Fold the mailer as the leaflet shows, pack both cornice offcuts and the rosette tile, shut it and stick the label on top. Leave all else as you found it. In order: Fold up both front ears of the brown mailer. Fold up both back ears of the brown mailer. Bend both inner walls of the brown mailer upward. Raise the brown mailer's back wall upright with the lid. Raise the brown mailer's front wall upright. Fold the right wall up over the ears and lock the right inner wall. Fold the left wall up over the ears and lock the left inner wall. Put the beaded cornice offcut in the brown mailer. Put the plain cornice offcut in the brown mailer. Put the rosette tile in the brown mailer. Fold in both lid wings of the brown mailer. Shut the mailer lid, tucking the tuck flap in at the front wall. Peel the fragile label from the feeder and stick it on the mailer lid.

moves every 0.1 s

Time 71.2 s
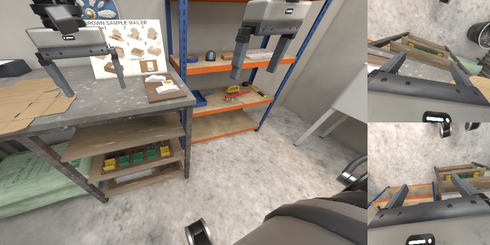C541 R542527325500600500408500461110e599486283 L443536321500600500408500461110e409494259 E477541

hold
E510498
E535494
E564489
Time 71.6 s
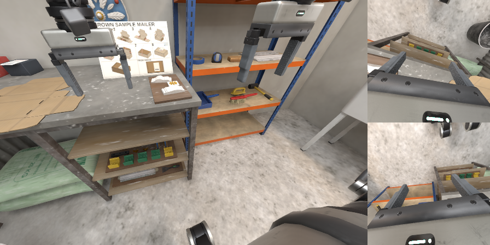C540 R549527321500600500405500468110e603487275 L450537325500600500405500468110e411494266 E481540

E582486
E580487
E556491
hold
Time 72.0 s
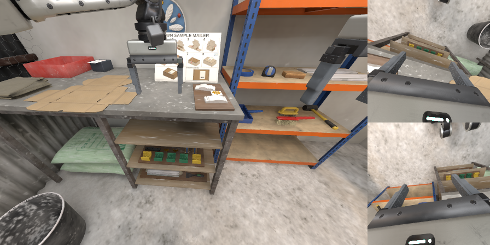C537 R576529301500600500400500498110e613488241 L482538334500600500400500498110e427495290 E499537

hold
hold
hold
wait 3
R500496500e500496500 L500496500e500496500
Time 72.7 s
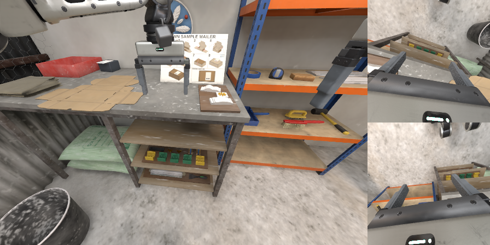C537 R577529299500600500400500500110e613488238 L485538335500600500400500500110e429495291 E500537

R500489500e500489500 L500489500e500489500
R500481500e500481500 L500481500e500482500
R500475500e499477500 L500475500e501477500
R500473500e499476500 L500473500e502476499
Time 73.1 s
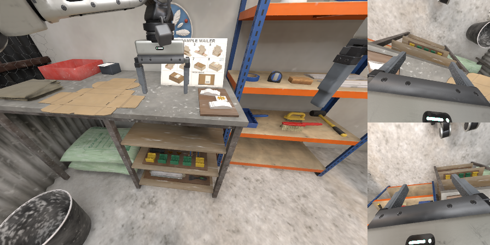C537 R577528299500600500400500500110e613488238 L485537335500600500400500500110e429495291 E500537

R500476500e499478500 L500475500e501477499
R500479500e500479500 L500479500e500479500
R500480500e500479500 L500481500e500480500
R500481500e500480500 L500481500e499480500
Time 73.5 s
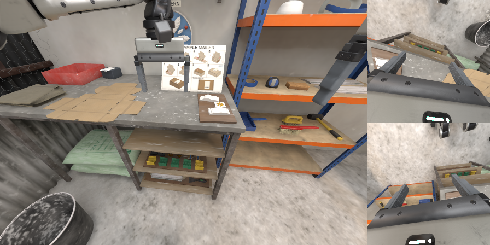C537 R577527299500600500400500500110e613487238 L485536335500600500400500500110e429495291 E500537

R500485500e502482500 L500484500e498481501
R500492500e502488500 L500492500e498488501
hold
hold
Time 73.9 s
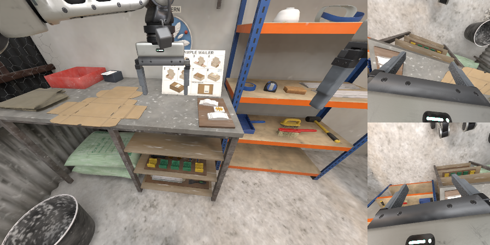C537 R577529299500600500400500500110e613488238 L485538335500600500400500500110e429496291 E500537

L500499500
hold
hold
B500500505
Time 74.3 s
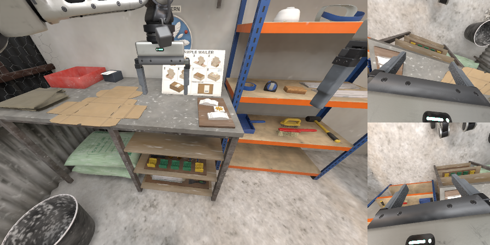C537 R577529299500600500400500500110e613488238 L485538335500600500400500500110e429495291 E500537

B500500514
B500500526
R499500501 L499500500 B500500538
B500500549
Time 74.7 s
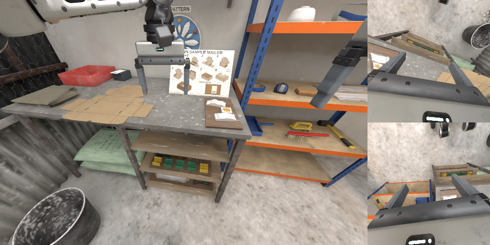C537 R577529299500600500400500500110e613488238 L485538335500600500400500500110e429495291 E500537

L499500500 B500500558
L499500500 B500500565
B500500571
R499500500 L499500500 B500500576
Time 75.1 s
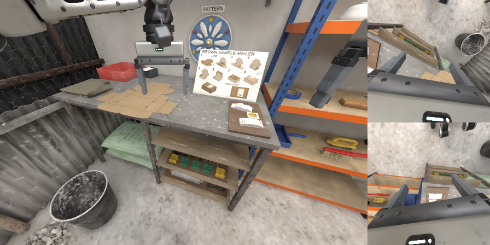C537 R577529299500600500400500500110e613488238 L485538335500600500400500500110e428495291 E500537

B500500579
B500500579
B500500577
B500500574
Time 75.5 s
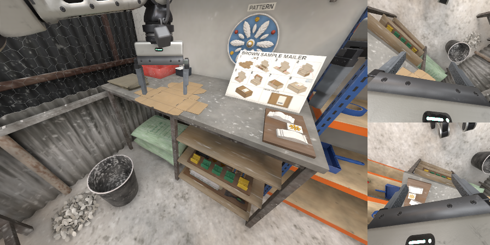C537 R577529299500600500400500500110e613488238 L484538335500600500400500500110e428495291 E500537

B500500570
B500500563
B500500554
B500500544
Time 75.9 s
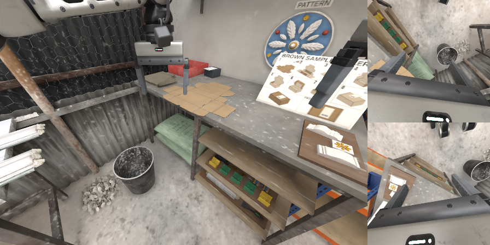C537 R577529299500600500400500500110e613488238 L484538335500600500400500500110e428495291 E500537

R501500500 L501499500 B500500534
B500500522
R501500499 L501500500 B500500510
L502500500 B503500502
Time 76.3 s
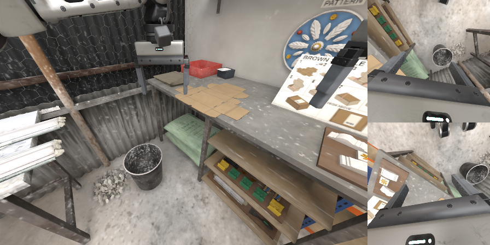C537 R577529299500600500400500500110e613488238 L485538335500600500400500500110e429495291 E500537

R501500499 B511500500
B520500500
B530500500
B538500500
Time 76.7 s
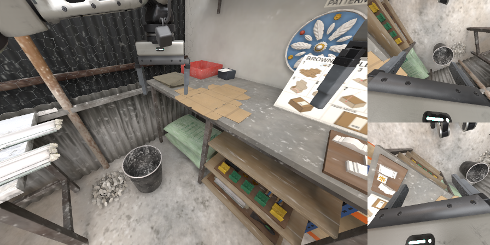C537 R577529299500600500400500500110e613488238 L485538335500600500400500500110e429495292 E500537

B546500500
B552500500
R500500501 B558500500
B563500500
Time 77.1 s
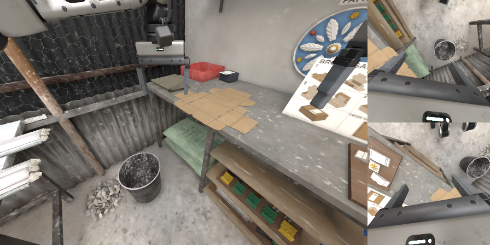C537 R577529299500600500400500500110e613488238 L485538335500600500400500500110e429495291 E500537

B566500500
B569500500
B570500500
B570500500
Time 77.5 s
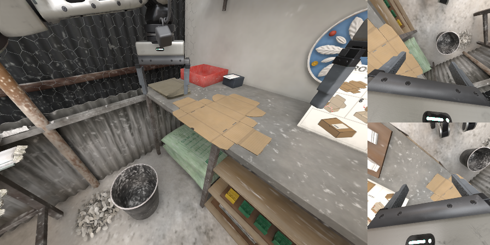C537 R577529299500600500400500500110e613488238 L485538335500600500400500500110e429495291 E500537

B569500500
B567500500
B563500500
B558500500
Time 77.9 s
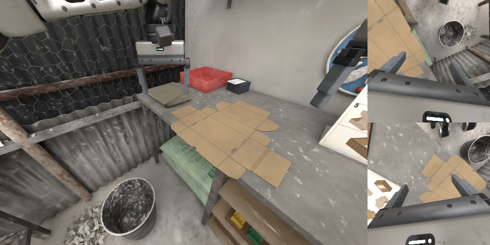C537 R577529299500600500400500500110e613488238 L485538335500600500400500500110e429495291 E500537

B553500500
B546500500
B538500500
B530500500
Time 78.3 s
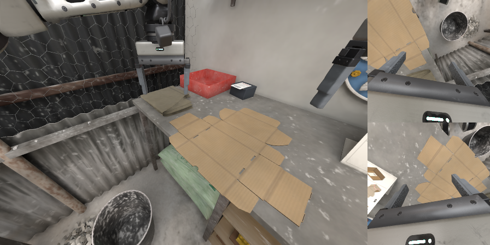C537 R577529299500600500400500500110e613488238 L485538335500600500400500500110e429495291 E500537

B521500500
B512500500
B504500498
B500500491
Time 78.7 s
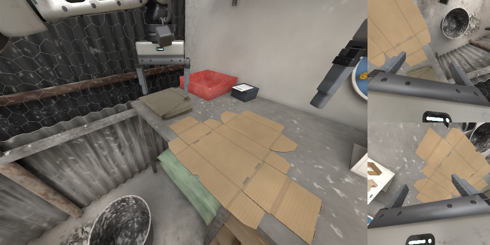C537 R577529299500600500400500500110e613488238 L485538335500600500400500500110e429495291 E500537

B499500479
B500500466
R501500500 L501500500 B501500455
B501500446
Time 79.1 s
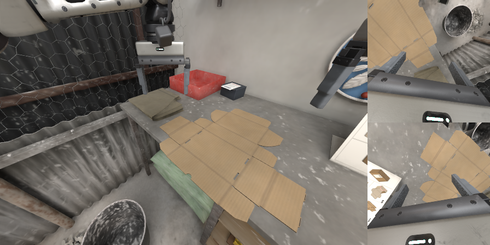C537 R577529299500600500400500500110e613488238 L485538335500600500400500500110e429495291 E500537

R501500499 L501500500 B500500437
B500500430
B500500425
B500500422
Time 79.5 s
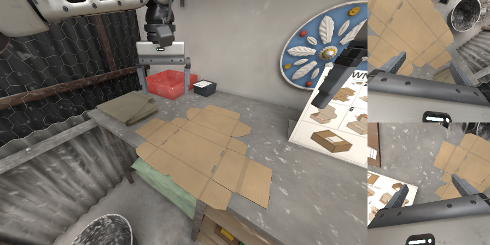C537 R578529299500600500400500500110e613488238 L485538335500600500400500500110e429495291 E500537

B500500422
B500500423
R500500500 B500500427
B500500432
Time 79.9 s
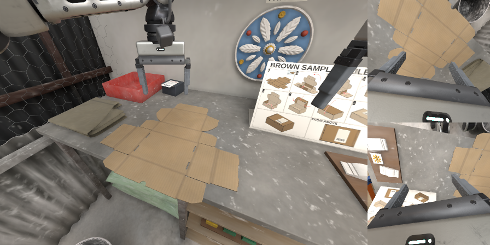C537 R578529299500600500400500500110e613488238 L485538335500600500400500500110e429495291 E500537

L500500500 B500500439
B500500448
B500500458
R499500501 L499500500 B500500470
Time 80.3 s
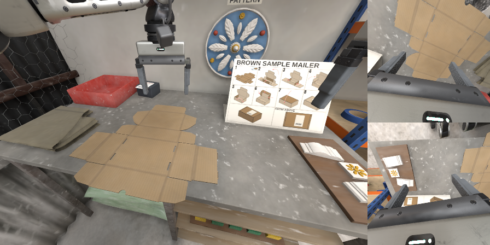C537 R578529299500600500400500500110e613488238 L485538335500600500400500500110e429495291 E500537

B500500482
hold
R499500501 L499500500
hold
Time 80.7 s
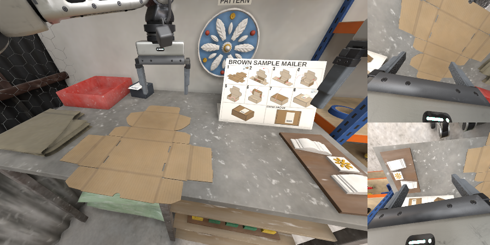C537 R577529299500600500400500500110e613488238 L485538335500600500400500500110e429495291 E500537

hold
L500500500
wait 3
R501500500500501500500
R504501499500502501500
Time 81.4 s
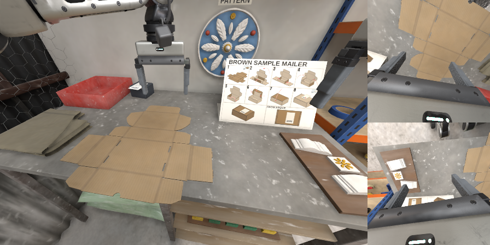C537 R577529299500600500400500500110e613488238 L485538335500600500400500500110e429495291 E500537

R507502498501504502500
R509503498501505503500e506507491
R512504497502507503500e507508489
R514506497502509504500e509511488
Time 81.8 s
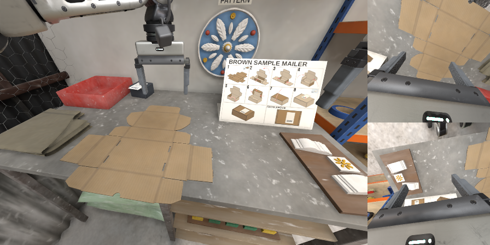C537 R581530298496600502400496508110e616491235 L485538335500600500400500500110e429495291 E500537

R515508496502510505500e511515487
R515511496501510507500e511518487
R514514496501511508500e512522487
R513516497501511508500e513526488
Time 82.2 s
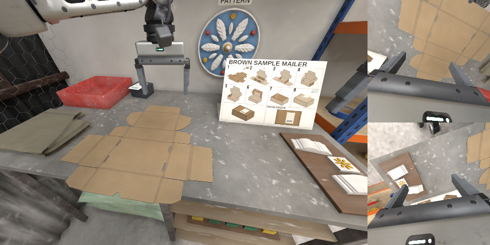C537 R588535297487599505404486523110e621499229 L485538335500600500400500500110e429495291 E500537

R510518497501510509500e513529490
R505521498500510511500e512532493
R500524501499509511500e511534497
R495525503499508511500e509535501
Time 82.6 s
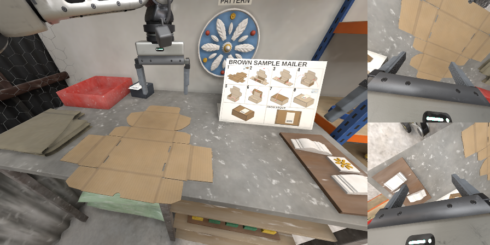C537 R590543296473596509411471537110e626513226 L485538335500600500400500500110e429495291 E500537

R488525505498506511500e508536506
R481524507498503512500e506536512
R474524510497501511500e503535518
R468522511497500510500e502535524
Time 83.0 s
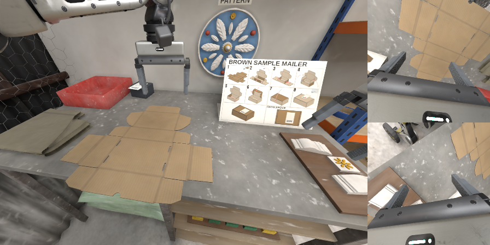C537 R582554299457590508420458543110e629528231 L485538335500600500400500500110e429495291 E500537

R462519510497498508500e498534530
R457514510497495506500e495524533 Le500500499
R453511510498494504500e492516537
R450509508498493502500e490511539
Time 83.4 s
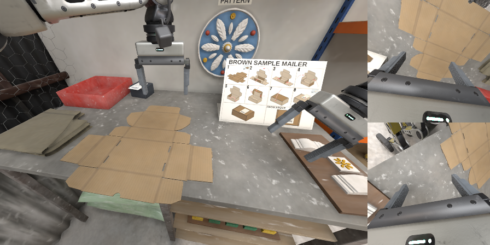C537 R565561304449586501422453540110e627539245 L485538335500600500400500500110e429495291 E500537

R450507504498491500500e487505541
R453505501499491498500e484499541
R456504499500491496500e484494537
R459504496501491493500e483489536
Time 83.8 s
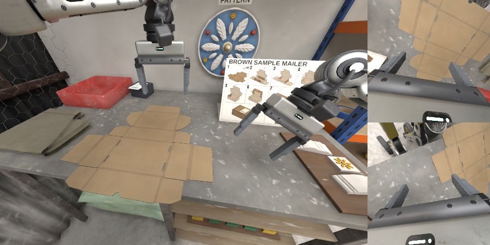C537 R544563304452587493415456530110e620540262 L485538335500600500400500500110e429495291 E500537

R463504495502492492500e481484534
R468504494502493491500e480482531
R474504493502493490500e479478527 Le499498500
R479506493503494489500e480475523
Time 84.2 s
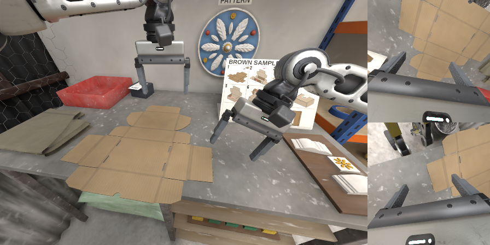C537 R530565302466593490407468519110e611532276 L485538335500600500400500500110e429495291 E500537

R484506495504495489500e481476519
R488506495504496489500e481476516
R492506496504497489500e482477513
R495505498504498490500e486478509
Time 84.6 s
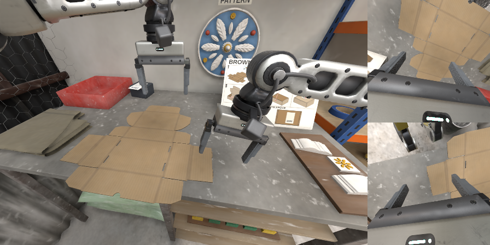C537 R525568300482598494402483512110e603521283 L485538335500600500400500500110e429495291 E500537

R497504498504498492500e486482507
R499503499504499493500e488484505
R500503500503499494500
R500502500502499496500e493490502
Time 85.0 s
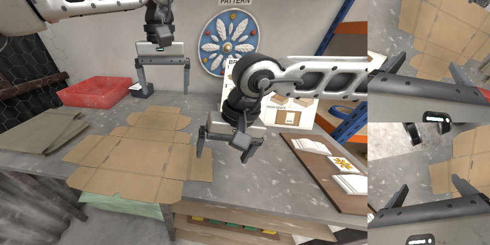C537 R524570299494600499401494509110e598515286 L485538335500600500400500500110e429495291 E500537

R500501500501500498500
hold
hold
R497501499500500500460 L497501499500500500460
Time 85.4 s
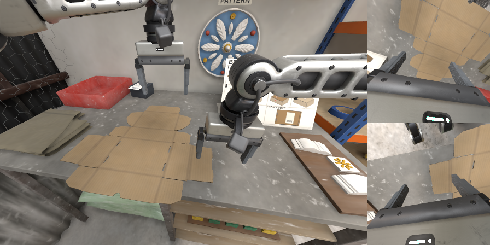C537 R524570299495600500401495509110e597513286 L485538335500600500400500500110e429495291 E500537

R480507493500501500460 L483510492500501500460
R461513487500502501461 L467520485500502499461
R451516484500502501500 L457525481500502498500
R450517484500502501500e452499522 L457525480500502498500
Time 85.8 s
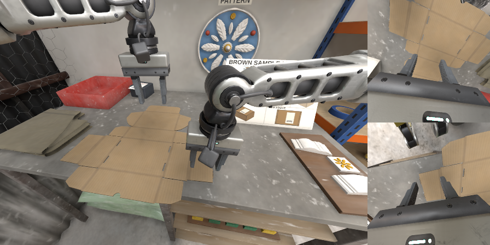C537 R510574295495600500401495511056e585513293 L473545329501600500400501502056e414498288 E500537

R454516485500503501500e451498517 L459524480500503499500
R459514486 L458524480
R472509491500501502500 L458524480499502499500
R486504495 L458525480499503499500
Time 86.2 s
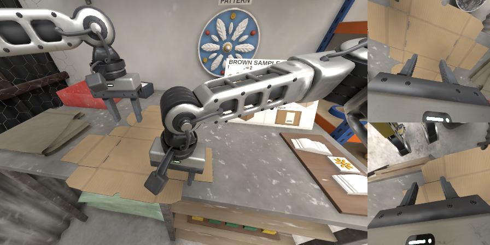C537 R494580289494600501401494514056e568513299 L455555321503600500400503506056e395506279 E500537

R495501499 L459525480499503499500e466518471
R499500500 L459524480500502499500
L458524481500502499500
L458525481499502500500
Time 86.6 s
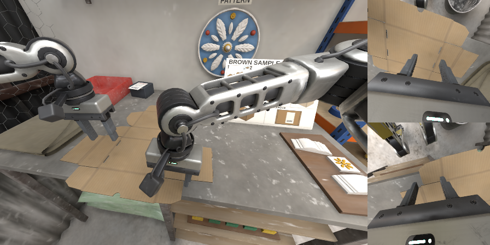C537 R492580289493600501401493514056e566514299 L438566312505600500401505510056e381515265 E500537

R500500500 L458525480499503500500
L459524480500503499500
L461523481500502499500
L465520484
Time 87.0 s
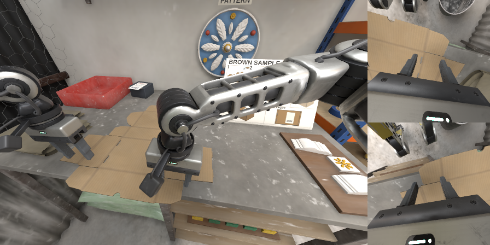C537 R492580289493600501401493514056e567514299 L420576304507600500401507514056e372525248 E500537

L476514489499501500500
L488507494
hold
hold
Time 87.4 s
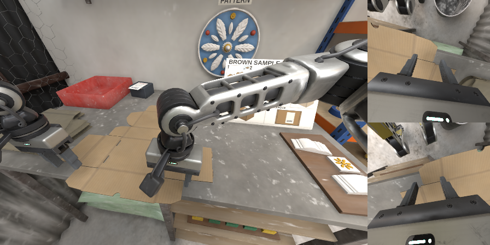C537 R492580289493600501401493514056e567514299 L413580300507600499401507514056e370529241 E500537

hold
R499513499501501500500 L500513498
R498526497 L500525496
R498527498500500499500 L500526497
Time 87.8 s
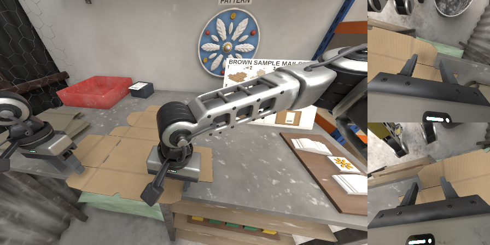C537 R492587288493600501401493515056e565516300 L414587299507600498401507514056e370530241 E500537

R499519499 L500519499
R501513500 L500513500
R501509500 L500510500
R500505500
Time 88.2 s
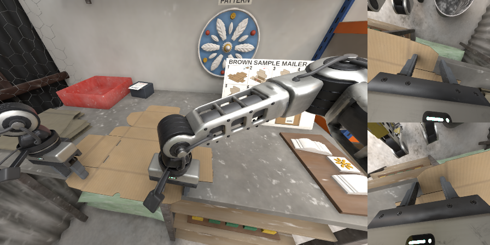C537 R492592288494600501401494515056e564520301 L413592300507600499401507514056e370531241 E500537

hold
hold
R496503502 L506502501
R493503503 L512502501
R492501503 L511500501
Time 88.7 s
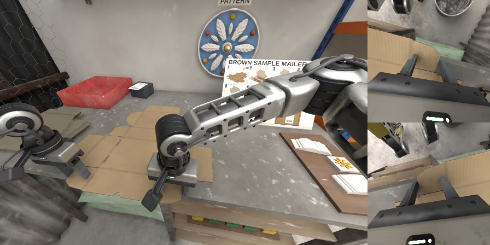C537 R491592289495600501401495515057e562520301 L415592300506600499401506514057e370530243 E500537

R494498503 L506498500500501499500
R495491502500500500500 L504491500501501502500
R494483502500500497500 L506483499501500505500e502491506
R489478502500500494500 L511478498501500506500
